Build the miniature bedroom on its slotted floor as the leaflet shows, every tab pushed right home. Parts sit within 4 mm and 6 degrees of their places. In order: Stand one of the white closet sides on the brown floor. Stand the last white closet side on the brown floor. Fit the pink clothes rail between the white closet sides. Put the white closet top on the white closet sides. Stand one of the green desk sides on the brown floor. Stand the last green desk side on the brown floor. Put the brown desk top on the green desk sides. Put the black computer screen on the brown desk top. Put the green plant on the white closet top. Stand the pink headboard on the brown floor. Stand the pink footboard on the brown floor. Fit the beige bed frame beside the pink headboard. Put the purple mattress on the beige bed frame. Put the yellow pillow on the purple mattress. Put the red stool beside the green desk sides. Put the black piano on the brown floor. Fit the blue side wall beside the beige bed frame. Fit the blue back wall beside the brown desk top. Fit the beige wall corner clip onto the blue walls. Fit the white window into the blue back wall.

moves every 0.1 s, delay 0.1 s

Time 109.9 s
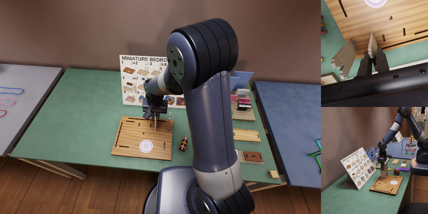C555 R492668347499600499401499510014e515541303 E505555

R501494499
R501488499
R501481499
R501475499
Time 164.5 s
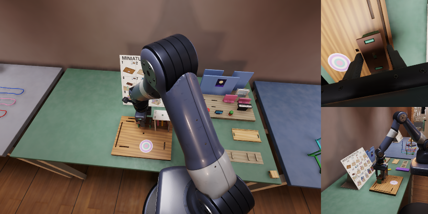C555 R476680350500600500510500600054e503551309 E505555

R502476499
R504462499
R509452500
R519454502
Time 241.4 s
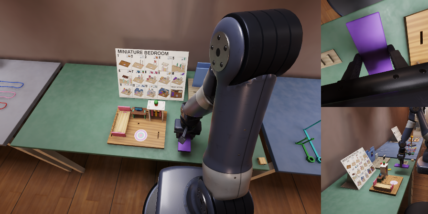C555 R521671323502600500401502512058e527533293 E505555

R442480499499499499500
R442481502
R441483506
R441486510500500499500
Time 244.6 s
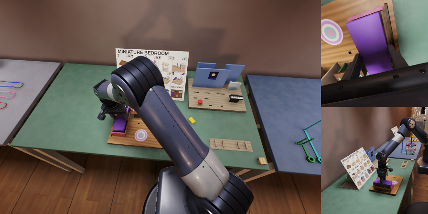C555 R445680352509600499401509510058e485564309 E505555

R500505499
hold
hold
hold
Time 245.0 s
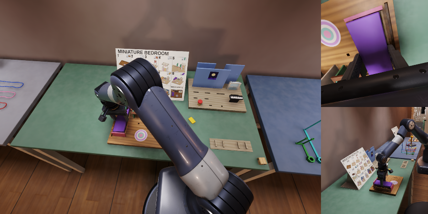C555 R445682352509600499401509510058e485565309 E505555

R501502499
R501505498
R500504498
R499502499
R498500500
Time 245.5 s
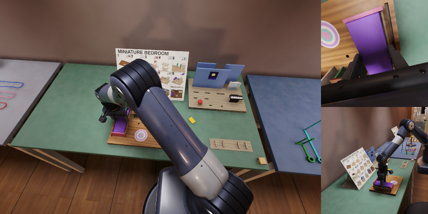C555 R445684352509600499401509510058e484566309 E505555

R498499500
R499499499500500502500
R500500499500500504500
R502501499500500505500
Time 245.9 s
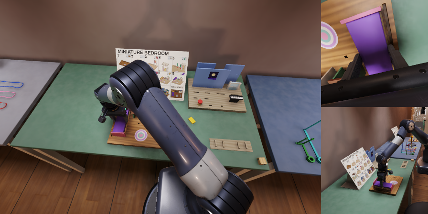C555 R444684352506600498401506510058e484566310 E505555

R502502500500500505500
R502503500500500504500
R502502499
R502501499500500501500
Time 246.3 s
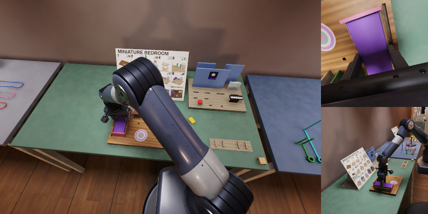C555 R444685352501600499401501510058e486565310 E505555

R501500499
hold
hold
R501500499500500500510
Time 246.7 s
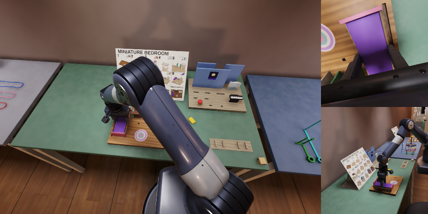C555 R444685352500600499401500510058e486565310 E505555

R501499499500500500509
hold
hold
R501497500
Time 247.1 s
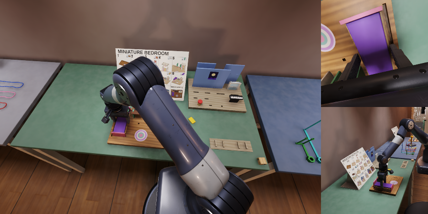C555 R444685352500600499401500510067e486565310 E505555

R501494499
R501486499
R502480497500501500500
R508479491500502500500
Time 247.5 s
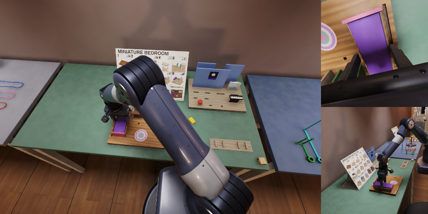C555 R445681352500600499401500510067e488562308 E505555

R515481483500504500500
R527483472500508500500
R538485465500510500500
R547488465500512500500
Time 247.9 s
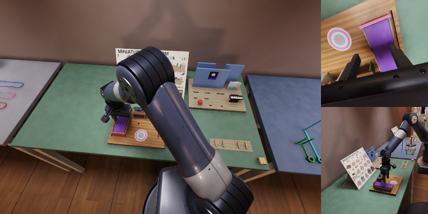C555 R453674343500600499402500519067e495550301 E505555

R552491467500513500500
R555494473500514500500
R558497480500514500500
R561499488499514500500
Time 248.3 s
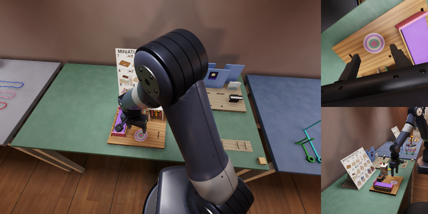C555 R476670330499600500408499539067e508539295 E505555

R561501495499514499500
R561504503500515499500
R559506511500514499500
R557508519500513499500
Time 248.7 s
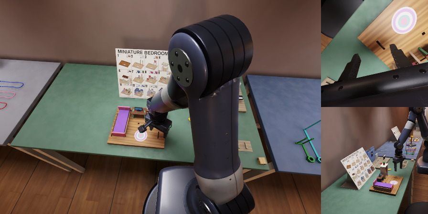C555 R502671329499600499418500558067e521536298 E505555

R555511526500513499500
R552513532500513499500
R549515535500512499500
R546517538501511499500
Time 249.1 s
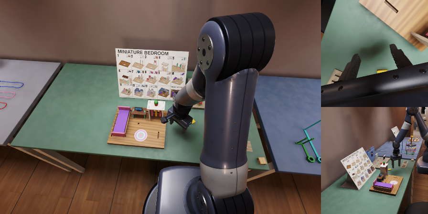C555 R525676341499600499431500573067e533541309 E505555

R542519540501510499500
R534521536500509499500
R527522529500508499500
R516520518501505500500
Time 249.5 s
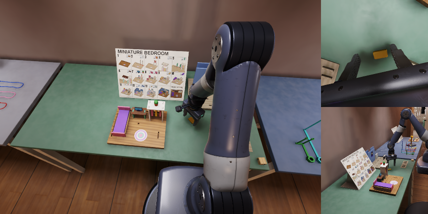C555 R542685356499600499443501582067e542551321 E505555

R508516508501503500500
R503509502
hold
hold
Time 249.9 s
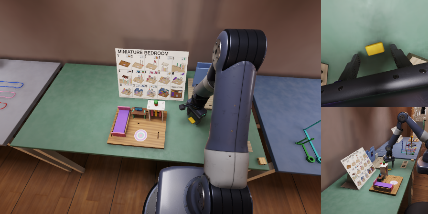C555 R545691359499600499447500585067e543555324 E505555

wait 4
R500500499
hold
hold
hold
R500506500500500500491
R500512500
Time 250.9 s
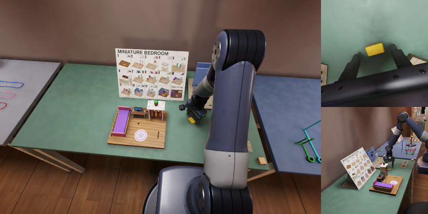C555 R545692360500600499447500585065e543556325 E505555

R500513500
R500510499
R500505499
hold
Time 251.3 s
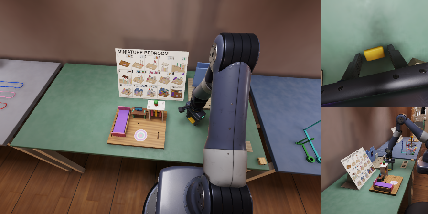C555 R545697359500600499447500585058e543559328 E505555

hold
R501499499500500500460
R501499499500500500460
R500500499500500500460
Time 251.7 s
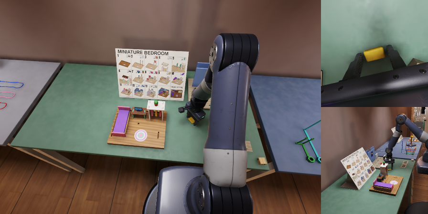C555 R545697359500600499447500584045e543559328 E505555

R500500499500500500460
R500500499500500500490
R500500499501500500490
R500498499501500500490
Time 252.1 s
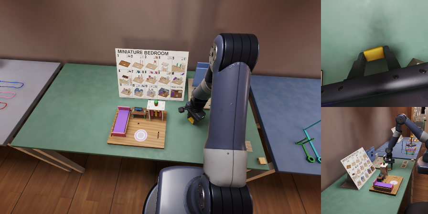C555 R545697359500600500447500584041e543559328 E505555

R500491499500500500500
R500483500
R501475500
R501473499
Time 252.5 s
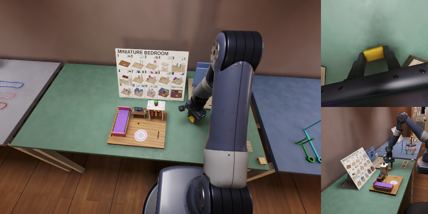C555 R545690360500600500446500584041e543554324 E505555

R501481499
R500493499
hold
R500500499
R500499498
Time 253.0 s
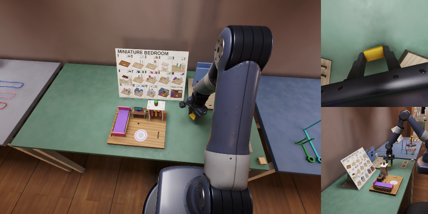C555 R545686360500600500447500584041e543551321 E505555

R497494494500499500500
R492488489500498500500
R481483478500495500500
R469481468500492500500
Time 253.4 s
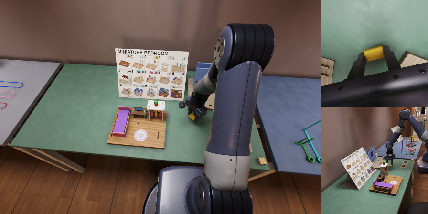C555 R540681354500600500443500582041e540546316 E505555

R460481464500491500500
R455481465500490501500
R451482469499488501500
R448483473499487501500
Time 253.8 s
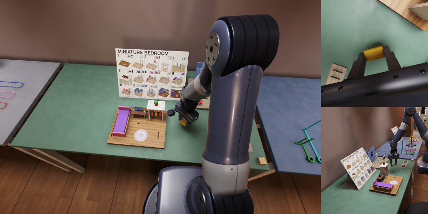C555 R524674341500600500433500574041e529538303 E505555

R446484479499486501500
R443485484500486501500
R441487491500486501500
R440489498499485501500
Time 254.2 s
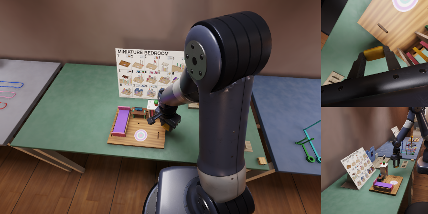C555 R499667333500600500419500558041e518535294 E505555

R441492507499485501500
R441494515500485501500
R443497523500485501500
R447501529500485501500
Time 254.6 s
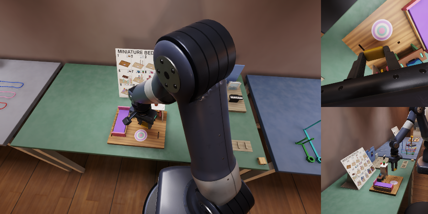C555 R473664337500600499408500538041e506540296 E505555

R452505535500486501500
R457509539500487500500
R464515541500489500500
R471520541501491501500
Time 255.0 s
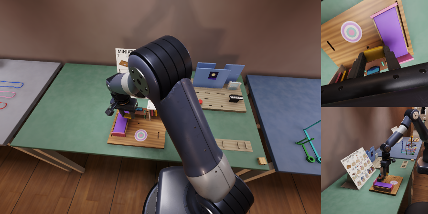C555 R451668355501600498401501517041e494555307 E505555

R482524532501494501500
R490526521501496501500
R496522510
R500515503
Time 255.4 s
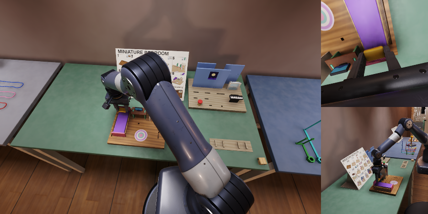C555 R445679365500600499401500510041e489567315 E505555

R501507500500500500500
hold
hold
hold
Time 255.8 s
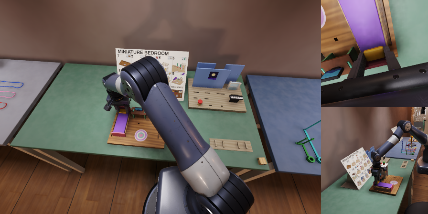C555 R445681365500600499401500510041e489569315 E505555

hold
hold
R502499499
hold
hold
R501499500
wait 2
R501502499
R501504500
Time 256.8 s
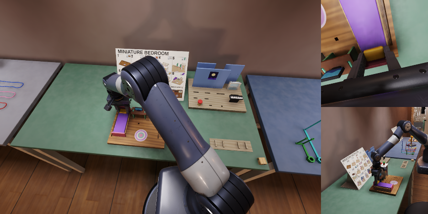C555 R446681365500600499401500510041e489569316 E505555

R501504500
R501502500
R501501499
hold
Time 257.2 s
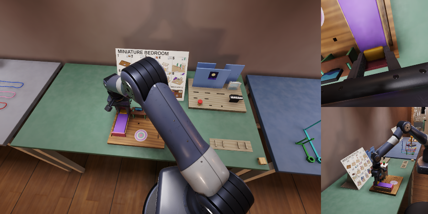C555 R446683365500600499401500510041e488570316 E505555

hold
hold
R501499499500500500510
R501499499500500500509
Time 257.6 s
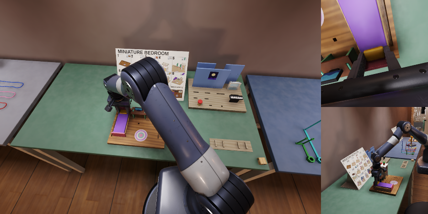C555 R446683365500600499401500510041e488570316 E505555

hold
hold
hold
hold
